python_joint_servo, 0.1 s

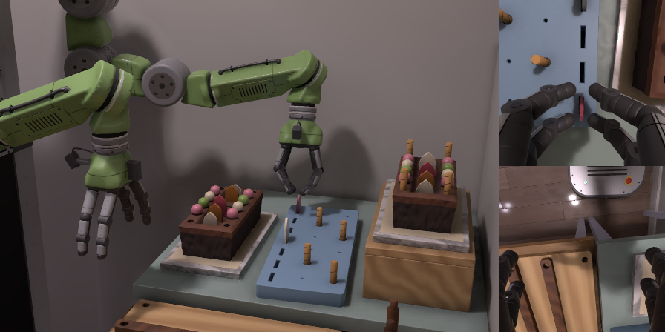R joints -10 -64 93 81 124 143 44, 338 -153 117, 0 0 -100, 0 100 0, 126, tips 18 -74 147, 18 74 147, -18 74 147, -18 -74 147. L joints 14 -2 70 34 62 -129 44, 547 244 87, 4 -26 -97, -99 -14 0, 12, tips 18 14 147, 18 -14 147, -18 -14 146, -18 14 146. Torso joints 753. Base. Camera 919 -1035 587, -34 89 -32, 93 36 0
right.servo_j([-0.171, -1.124, 1.631, 1.417, 2.164, 2.490, 0.765])
right.gripper.move(0.126)
right.move_thumb(0.018, -0.074, 0.147)
right.move_index(0.018, 0.074, 0.147)
right.move_middle(-0.018, 0.074, 0.147)
right.move_ring(-0.018, -0.074, 0.147)
left.servo_j([0.238, -0.033, 1.220, 0.594, 1.079, -2.257, 0.768])
left.gripper.move(0.012)
left.move_thumb(0.018, 0.014, 0.147)
left.move_index(0.018, -0.014, 0.147)
left.move_middle(-0.018, -0.014, 0.146)
left.move_ring(-0.018, 0.014, 0.146)
torso.move(0.753)
base.move(0.000, 0.000, 0.000)

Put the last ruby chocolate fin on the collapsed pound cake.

right.servo_j([-0.171, -1.125, 1.630, 1.419, 2.165, 2.490, 0.766])
left.servo_j([0.238, -0.032, 1.178, 0.608, 1.049, -2.211, 0.733])
left.move_ring(-0.018, 0.014, 0.147)
